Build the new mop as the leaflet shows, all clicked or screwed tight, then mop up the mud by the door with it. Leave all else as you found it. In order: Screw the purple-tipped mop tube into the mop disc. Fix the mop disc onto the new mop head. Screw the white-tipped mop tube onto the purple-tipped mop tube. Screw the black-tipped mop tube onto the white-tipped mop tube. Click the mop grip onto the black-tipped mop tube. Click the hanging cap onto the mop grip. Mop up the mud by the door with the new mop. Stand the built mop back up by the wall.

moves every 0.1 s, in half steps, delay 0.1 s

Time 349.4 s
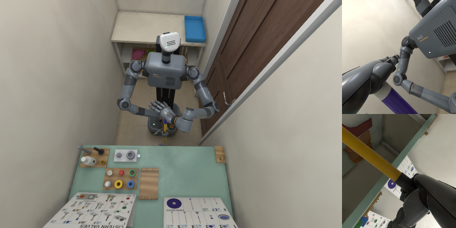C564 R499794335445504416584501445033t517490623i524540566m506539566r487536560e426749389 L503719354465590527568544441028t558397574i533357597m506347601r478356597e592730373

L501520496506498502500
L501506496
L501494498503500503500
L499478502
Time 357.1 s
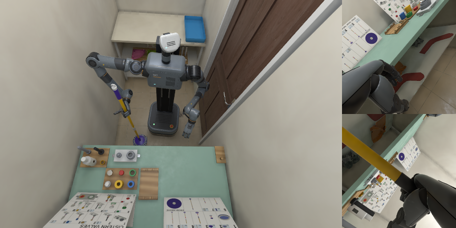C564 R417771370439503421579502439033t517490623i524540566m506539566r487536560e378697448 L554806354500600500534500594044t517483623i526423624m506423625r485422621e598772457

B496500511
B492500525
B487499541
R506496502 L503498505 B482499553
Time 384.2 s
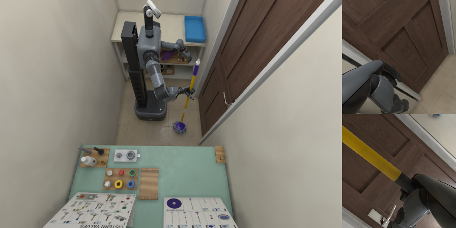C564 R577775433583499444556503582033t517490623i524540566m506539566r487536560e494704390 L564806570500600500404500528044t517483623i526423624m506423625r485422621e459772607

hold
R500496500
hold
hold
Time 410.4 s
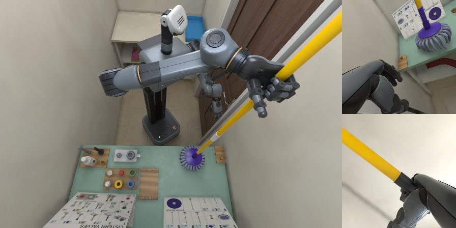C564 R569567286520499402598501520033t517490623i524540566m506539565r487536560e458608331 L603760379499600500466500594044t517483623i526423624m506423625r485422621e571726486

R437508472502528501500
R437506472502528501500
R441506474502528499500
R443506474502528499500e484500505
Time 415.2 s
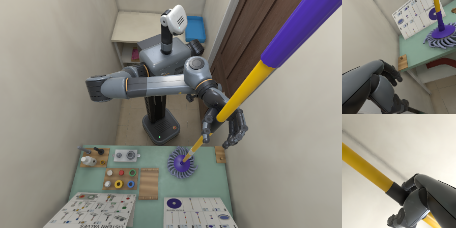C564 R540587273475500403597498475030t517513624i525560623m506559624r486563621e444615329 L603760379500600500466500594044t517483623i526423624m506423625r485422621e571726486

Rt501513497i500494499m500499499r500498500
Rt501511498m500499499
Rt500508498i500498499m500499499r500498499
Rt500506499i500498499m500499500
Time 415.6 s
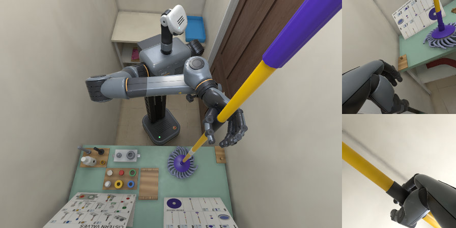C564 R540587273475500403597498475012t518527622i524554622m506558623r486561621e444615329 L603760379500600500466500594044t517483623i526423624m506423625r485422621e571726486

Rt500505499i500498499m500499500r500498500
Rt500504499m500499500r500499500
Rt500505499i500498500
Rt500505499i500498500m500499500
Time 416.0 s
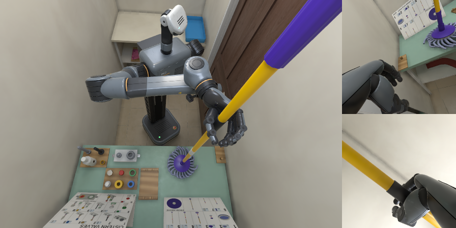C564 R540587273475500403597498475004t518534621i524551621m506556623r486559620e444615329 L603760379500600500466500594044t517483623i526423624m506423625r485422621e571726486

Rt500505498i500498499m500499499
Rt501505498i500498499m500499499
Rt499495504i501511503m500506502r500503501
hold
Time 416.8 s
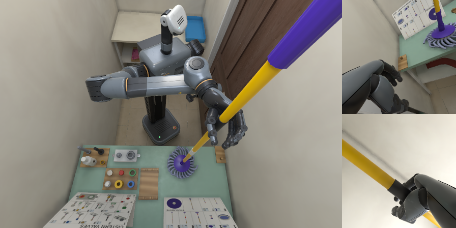C564 R540587273475500403597498475013t517532624i525561625m506561624r486562621e444615329 L603760379500600500466500594044t517483623i526423624m506423625r485422621e571726486

R508550502500498506500
R514562496
R521564487503500503500
R527564479505500504500
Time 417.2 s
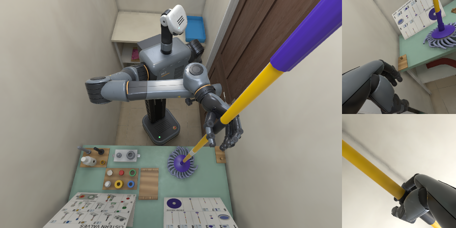C564 R542598273476500403597501476013t517532624i525561625m506561624r486562621e444618327 L603760379500600500466500594044t517483623i526423624m506423625r485422621e571726486

R534562473506500506500e524504489
R538562466506500506500
R540562458506500506500
R541566450508500507500
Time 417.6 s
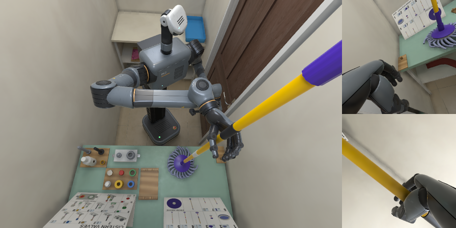C564 R549611266476503403597506476013t517532624i525561625m506561624r486562621e451620324 L603760379500600500466500594044t517483623i526423624m506423625r485422621e571726486

R542566444510500507500
R545566441510500507500e551512484
R547566441510500509500
R549566444512500510500
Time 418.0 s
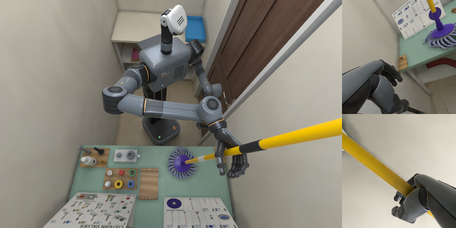C564 R557624255475509404596512476013t517532624i525561625m506562624r486562621e458622321 L603760379500600500466500594044t517483623i526423624m506423625r485422621e571726486

R547570443512498510500
R544572445510498509500
R541572448510500509500
R537572453512500508500e558526495
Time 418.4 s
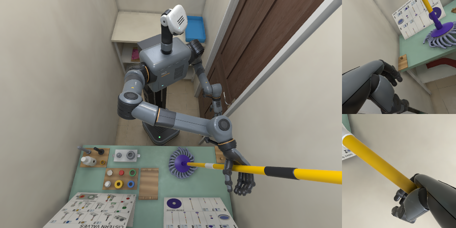C564 R568641242474515405595522477013t517532624i525561625m506562624r486562621e474629317 L603760379500600500466500594044t517483623i526423624m506423625r485422621e571726486

R536572459512498508500e555526498
R532572464510498507500
R526572468508500507500
R521572473508500507500
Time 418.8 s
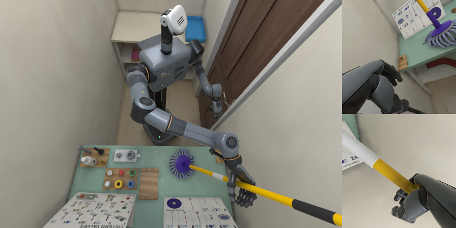C564 R576657233473521406593529480013t517532624i525562625m506562624r486562621e486636317 L603760379500600500466500594044t517483623i526423624m506423625r485422621e571726486

R515568477508498507500
R515552479506498506500
R516532482506500506500
R516516482505500504500
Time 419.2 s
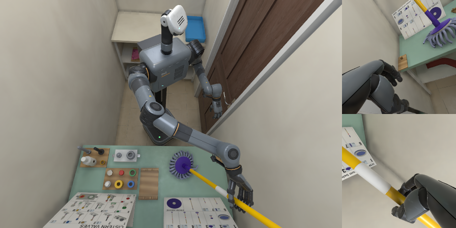C564 R579669228472525407592534481013t517532624i525562625m506562624r486562621e492642317 L603760379500600500466500594044t517483623i526423624m506423625r485422621e571726486

R515508486503500503500
R512506489
R506504494502500501500
R501502496
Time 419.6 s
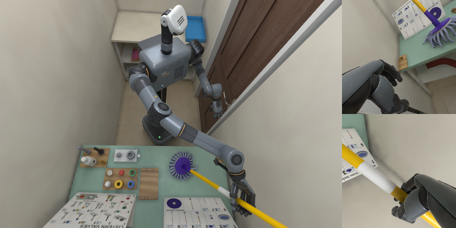C564 R582672225471527408591537482013t517532624i525562625m506562624r486562621e500646319 L603760379500600500466500594044t517483623i526423624m506423625r485422621e571726486

hold
hold
hold
hold
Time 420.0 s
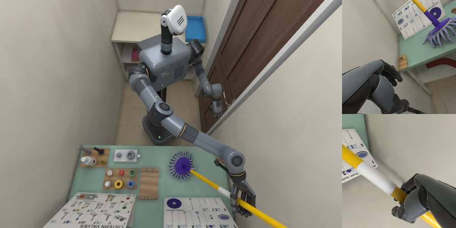C564 R582673225471527408591537482013t517532624i525562625m506562624r486562621e500647320 L603760379500600500466500594044t517483623i526423624m506423625r485422621e571726486

hold
R501498498
hold
R501500498
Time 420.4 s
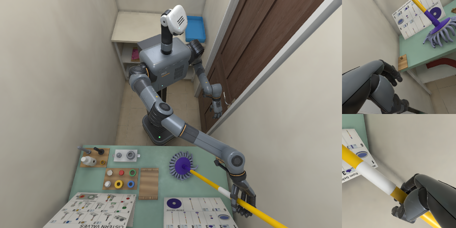C564 R583672224471527408591537482013t517532624i525562625m506562624r486562621e500647320 L603760379500600500466500594044t517483623i526423624m506423625r485422621e571726486

hold
hold
hold
hold
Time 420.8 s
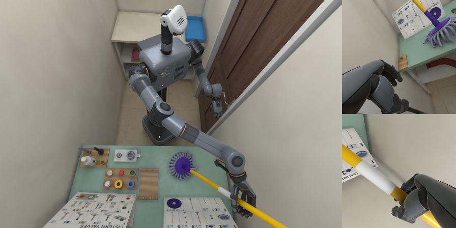C564 R583672224471527408591537482013t517532624i525562625m506562624r486562621e501647320 L603760379500600500466500594044t517483623i526423624m506423625r485422621e571726486

hold
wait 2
Rt500494500i501506500m500506500r499506500
Rt500488500i501512500m500512500r499511500
Rt500484500i502516500m500516500r499516500
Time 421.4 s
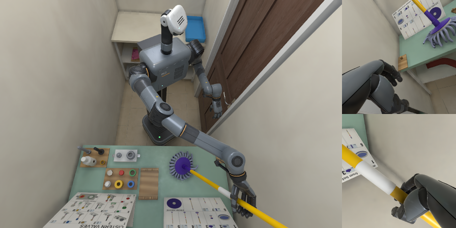C564 R583672224471527408591537482024t517527624i525567625m506567624r486568621e501647320 L603760379500600500466500594044t517483623i526423624m506423625r485422621e571726486

Rt500482500i502517500m500517500r498517500
Ri501512500m500512500
Rm500507500r499507500
hold
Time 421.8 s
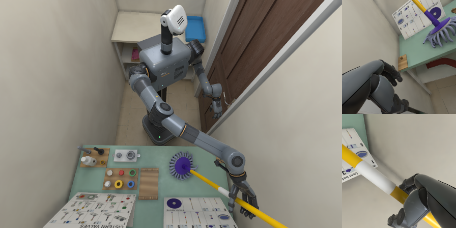C564 R583672224471527408591537482057t517510624i527584625m506584624r484584621e501647320 L603760379500600500466500594044t517483623i526423624m506423625r485422621e571726486

Ri500501500
hold
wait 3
R501498509
R506494521
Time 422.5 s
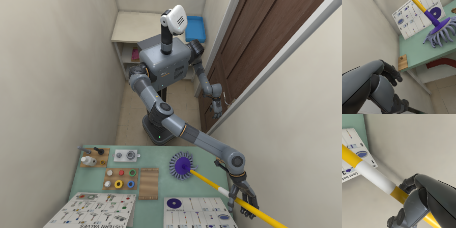C564 R583672225471527408591537482059t517509624i527585625m506585625r484585621e500647320 L603760379500600500466500594044t517483623i526423624m506423625r485422621e571726486

R509488532e489476501
R512486543
R515484555
R519482562
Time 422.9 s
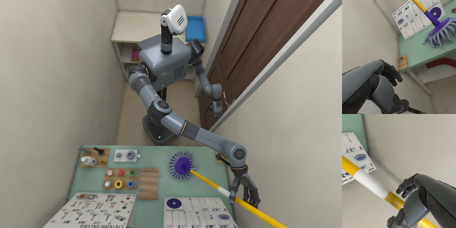C564 R586670234471527408591537483059t517509624i527585625m506585625r484585621e498642320 L603760379500600500466500594044t517483623i526423624m506423625r485422621e571726486

R523478570
R524476579
R525476581e502468515
R523476576
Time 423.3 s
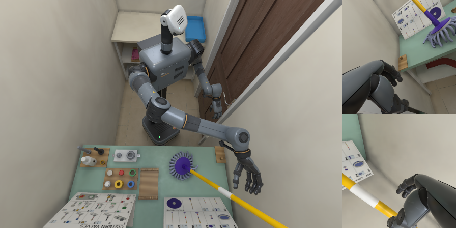C564 R590666248471527408591537483059t517509624i527585625m506585625r484585621e497638321 L603760379500600500466500594044t517483623i526423624m506423625r485422621e571726486

R520480565
R516484551
R510492530
hold
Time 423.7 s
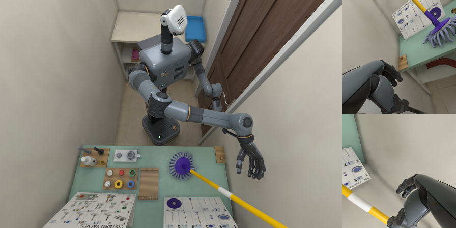C564 R594661261471527408591538483059t517509624i527585625m506585625r484585621e499632324 L603760379500600500466500594044t517483623i526423624m506423625r485422621e571726486

hold
hold
hold
hold
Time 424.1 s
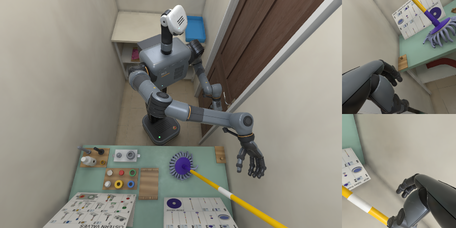C564 R594662261471528408591538483059t517509624i527585625m506585625r484585621e499632324 L603760379500600500466500594044t517483623i526423624m506423625r485422621e571726486

hold
hold
hold
hold
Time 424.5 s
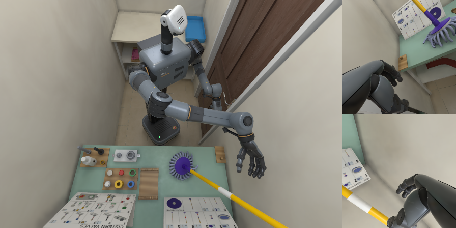C564 R594662261471528408591538483059t517509624i527585625m506585625r484585621e499632324 L603760379500600500466500594044t517483623i526423624m506423625r485422621e571726486

hold
hold
hold
hold
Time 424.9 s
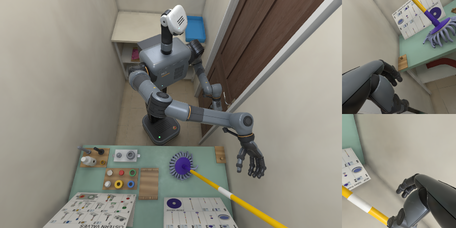C564 R594662261471528408591538483059t517509624i527585625m506585625r484585621e499632324 L603760379500600500466500594044t517483623i526423624m506423625r485422621e571726486

done
